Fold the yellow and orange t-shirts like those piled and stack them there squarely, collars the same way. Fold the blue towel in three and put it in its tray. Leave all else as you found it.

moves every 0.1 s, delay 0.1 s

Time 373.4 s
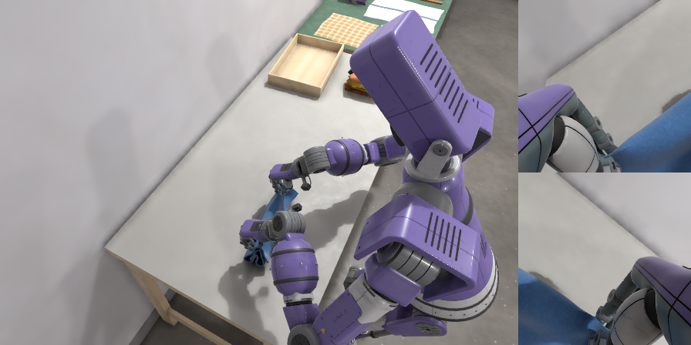C552 R519754433500600500408500540004t515531624i522550625m504550627r487548622e607728453 L498753385500600500591500460005t516471625i522451625m504452625r488452622e531722302

R493482504 L492482502
R493483504e487494506 L492483503e489494506
R492484504 L491483504e488493507
R491484505 L491484504
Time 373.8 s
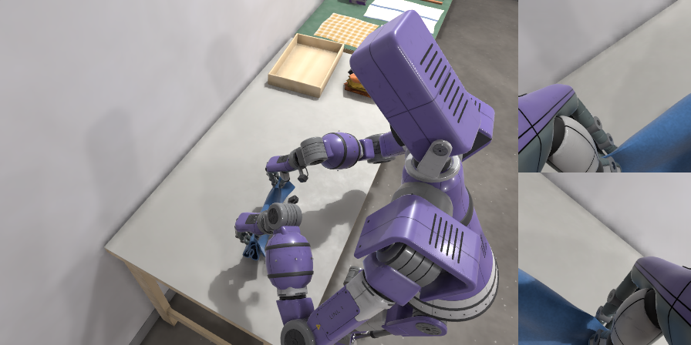C552 R515746435500600500408500540004t515531624i522550625m504550627r487548622e601725455 L494746386500600500591500459005t516471625i522451625m504452625r488452622e526720305

R490484505 L490485504
R489484504 L489484504
R489485504 L488485504
R489486505 L489487505
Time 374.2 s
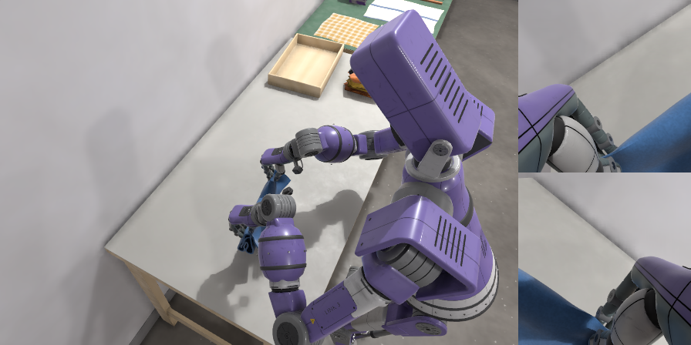C552 R511739436500600500408500540004t515531624i522550625m504550627r487548622e594723456 L490739388500600500591500460005t516471625i522451625m504452625r488452622e522718308

R489487505 L489487505
R491491504 L492490504
R494494503 L494493502
R497497501 L497497501
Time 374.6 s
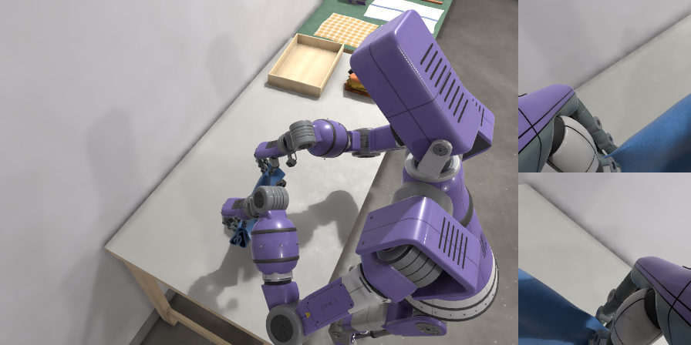C552 R507734438500600500408500540004t515531624i522550626m504550627r487548622e590721456 L486734390500600500591500459005t516471625i522451625m504452625r488452622e519716311

L499499500
hold
hold
hold
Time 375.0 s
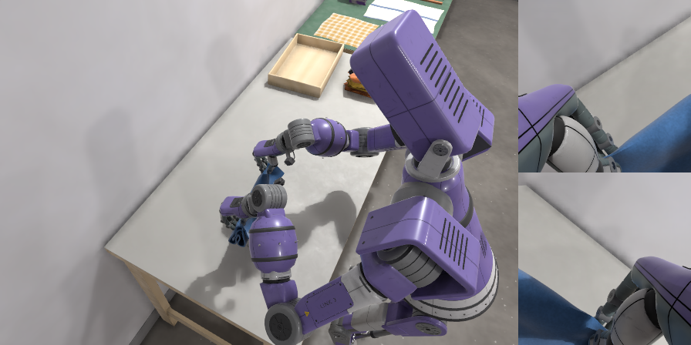C552 R506734438500600500408500540004t515531624i522550626m504550627r487548622e589721456 L485733390500600500591500459005t516471625i522451625m504452625r488452622e519716312

hold
R498498503 L497499502
R494497505 L493497505
R489495509 L489495509
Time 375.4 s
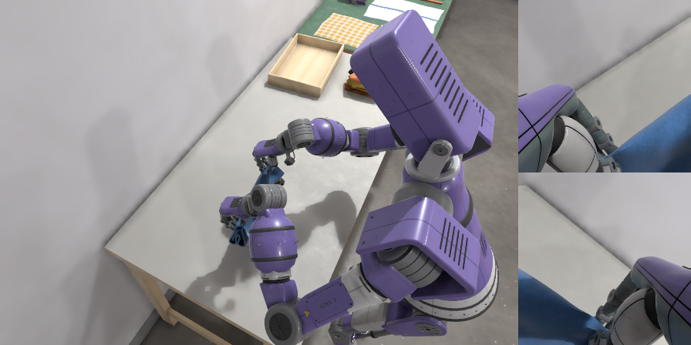C552 R506733439500600500408500540004t515531624i522550626m504550627r487548622e589720456 L484733390500600500591500460005t516471625i522451625m504452625r488452622e518716313

R486493512 L486493512
R483491514 L482492514
R482492515500501500500 L480492515
R481493515 L480492515
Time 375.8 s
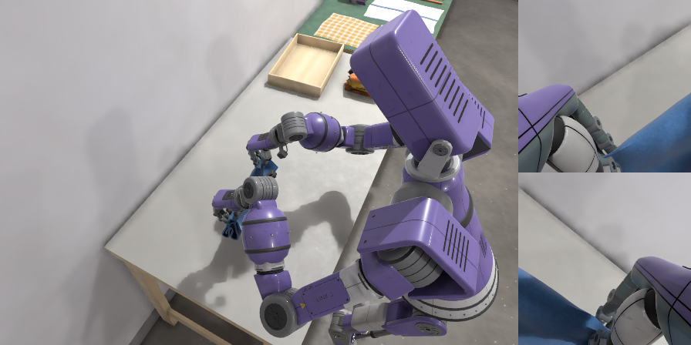C552 R499730444500600500408500540004t515531624i522550626m504550627r487548622e583717457 L478730396500600500591500460005t516471625i522451625m504452625r488452622e515713320

R480493516 L480493516
R480494516 L480494516
R481495516 L480495516500501501500
R480496516 L479496516
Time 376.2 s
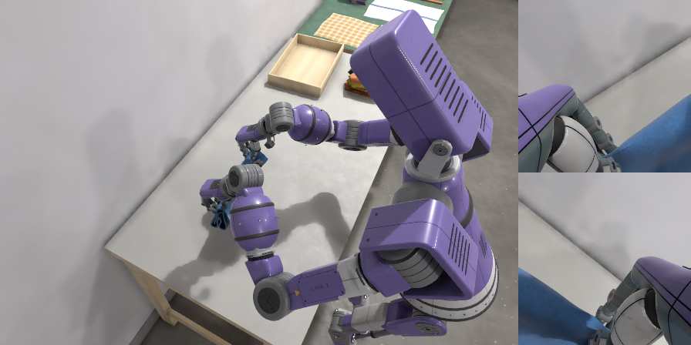C552 R491727451501600500409500541004t515531624i522550626m504550627r487548622e577713458 L469727403500600500591500459005t516471625i522451625m504452625r488452622e511709328

R480496517 L479497516
R480497517 L480497516e492488516
R480497516 L480497516
R480498516 L480497516
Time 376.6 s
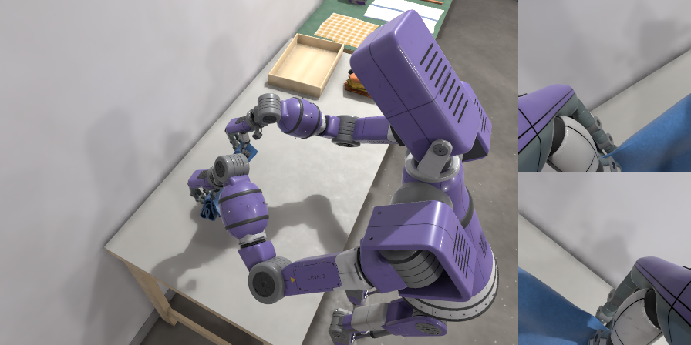C552 R481726459501600500409501541004t515531624i522550626m504550627r487548622e571708458 L459726411500600500591500459005t516471625i522451625m504452625r488452622e508704336

R480497517 L480497516
R480498517 L479498516
R480498517 L479499516
R481499516 L481499515
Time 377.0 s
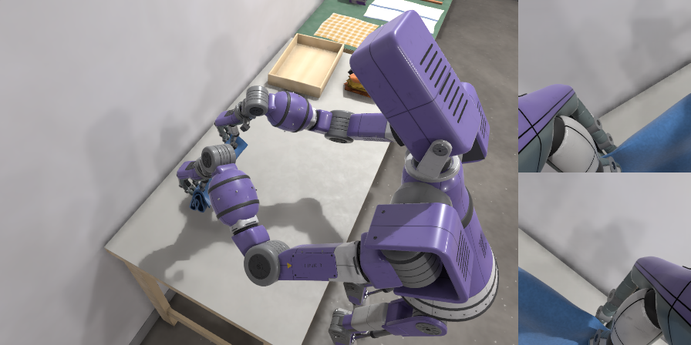C552 R472725467501600500409500541004t515531624i522550626m504550627r487548622e565702457 L450725418500600500591500459005t516471625i522451625m504452625r488452622e507699345

R483499514 L483499514
R488499510 L487499510
R492499507 L492500506
R496500503 L496500503
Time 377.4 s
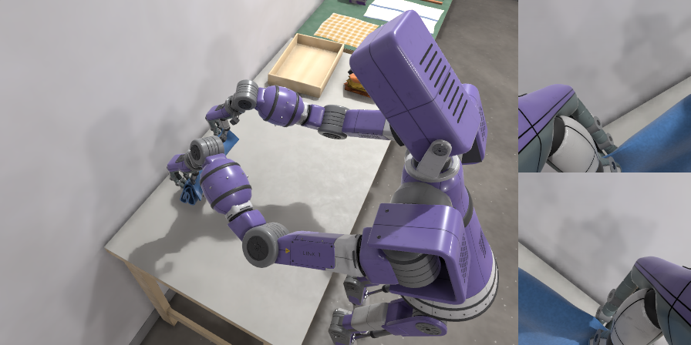C552 R466725471500600500409500541004t515531624i522550626m504550627r487548622e561697456 L445725423500600500591500459005t516471625i522451625m504452625r488452622e506694351

R499500501
hold
hold
hold
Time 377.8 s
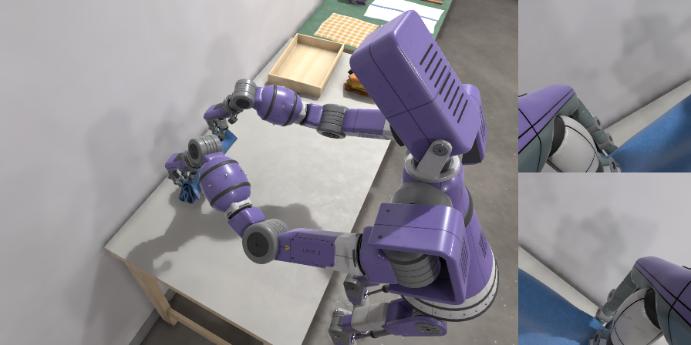C552 R466725472500600500409500541004t515531624i522550626m504550627r487548622e560697456 L444725423500600500591500459005t516471625i522451625m504452625r488452622e506694351

hold
B500499500
B500497500
B500496500
B499494500
B499492500
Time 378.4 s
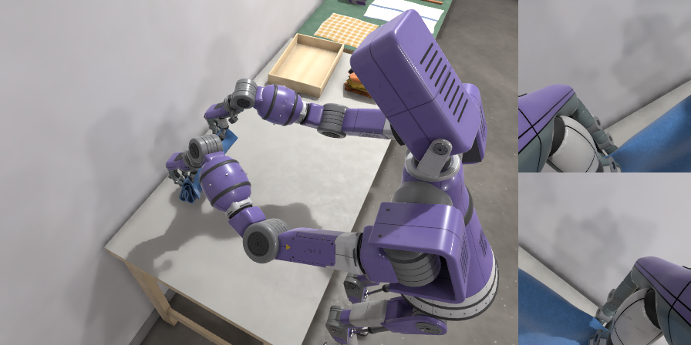C552 R467725473500600500409500541004t515531624i522550626m504550627r487548622e561697457 L445725424500600500591500459005t516471625i522451625m504452625r488452622e507694353

B499490500
B499489500
B499487500
B499485500
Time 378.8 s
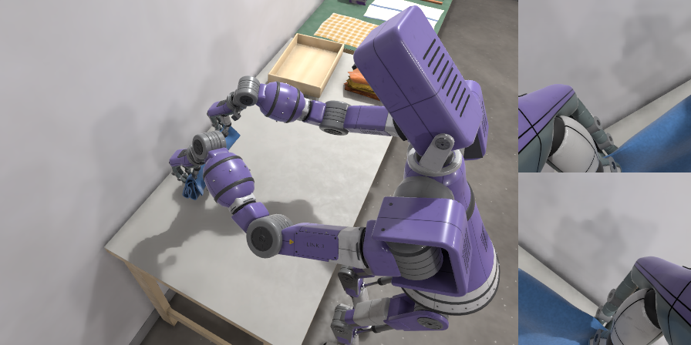C552 R469725476500600500409500541004t515531624i522550626m504550627r487548622e564697461 L447725428500600500591500459005t516471625i522451625m504452625r488452622e510694357

B499484500
B499483500
B498481499
B498479499
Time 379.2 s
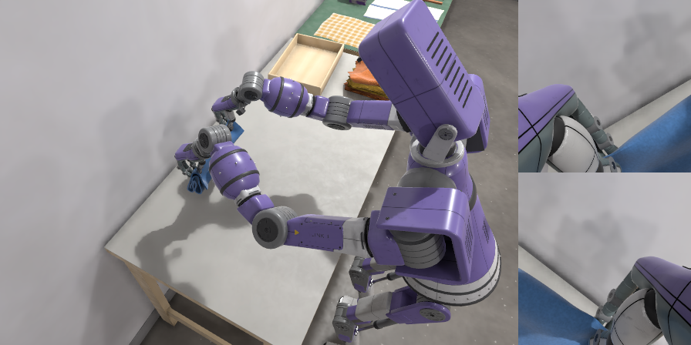C552 R473725483500600501409500541004t515531624i522550626m504550627r487548622e568697468 L451725435500600500591500459005t516471625i522451625m504452625r488452622e514694364

B498478500
B498476500
B498475500
B498474500
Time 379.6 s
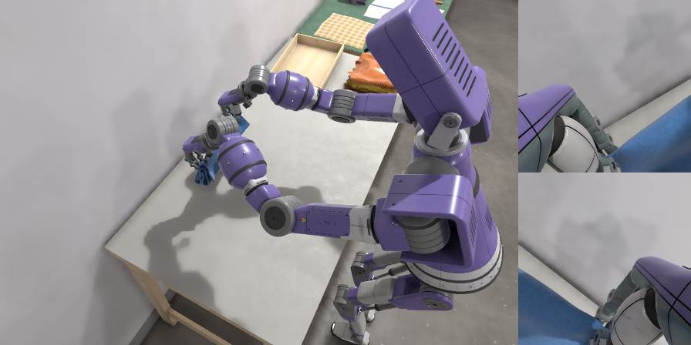C552 R478725492500600501409500541004t515531624i522550626m504550627r487548622e573697477 L456725443500600500591500459005t516471625i522451625m504452625r488452622e519694372

B498472500
B498470500
B498470499
R500500501 B497469499
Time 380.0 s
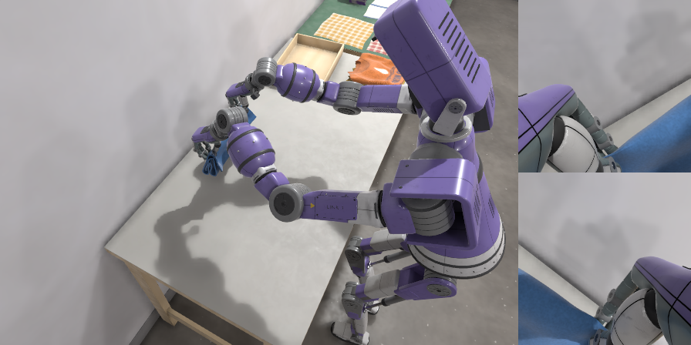C552 R485725504500600500409500541004t515531624i522550626m504550627r487548622e579697488 L463725456500600500591500459005t516471625i522451625m504452625r488452622e525694383

B497467500
B497466500
B497465500
B497465500
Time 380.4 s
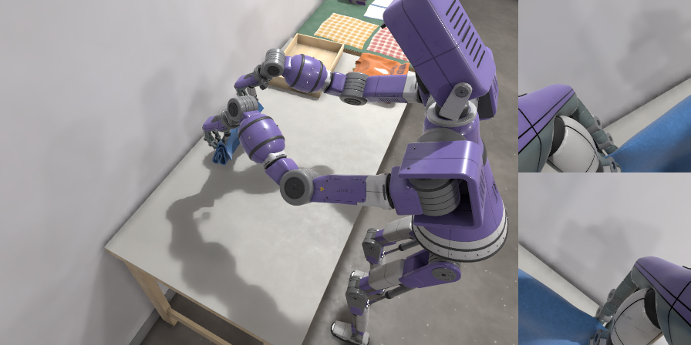C552 R492725515500600500409500541004t515531624i522550626m504550627r487548622e587697500 L470725467500600500591500458005t516471625i522451625m504452625r488452622e533694396

B497464500
B497464499
B497462499
B497461499
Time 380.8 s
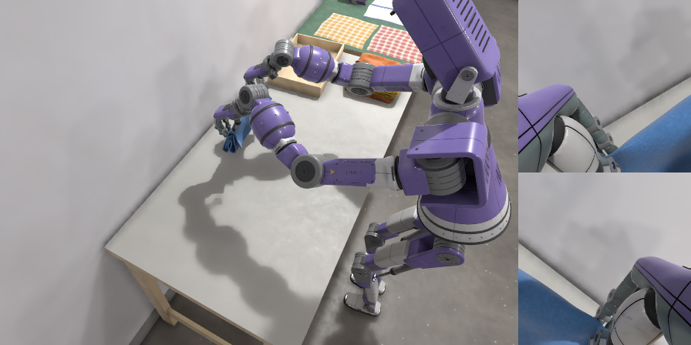C552 R500725528500600500409500541004t515531624i522550626m504550627r487548622e595697514 L478725480500600500591500458005t516471625i522451625m504452625r488452622e541694410

B497460500
B497460500
B497461500
B497459500
